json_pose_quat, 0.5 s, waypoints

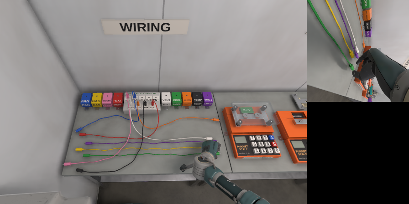R 376 -494 37, 0 -66 -75, 100 1 0, 13, tips 15 27 125, 15 67 125, 7 43 74, -10 40 66, -21 39 60. Base. Camera 114 -176 910, 54 -2 -84, -2 -100 1
{"arm": {"position": [0.376, -0.494, 0.037], "rotation": [0.251, 0.659, 0.663, -0.252], "gripper": 0.013, "thumb": [0.015, 0.027, 0.125], "index": [0.015, 0.067, 0.125], "middle": [0.007, 0.043, 0.074], "ring": [-0.010, 0.040, 0.066], "little": [-0.021, 0.039, 0.060]}, "base": [0.000, 0.000, 0.000]}

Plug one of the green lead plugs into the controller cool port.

{"arm": {"position": [0.377, -0.508, 0.010], "rotation": [0.252, 0.656, 0.666, -0.253], "index": [0.016, 0.067, 0.125], "middle": [0.006, 0.044, 0.074], "ring": [-0.010, 0.041, 0.066]}}
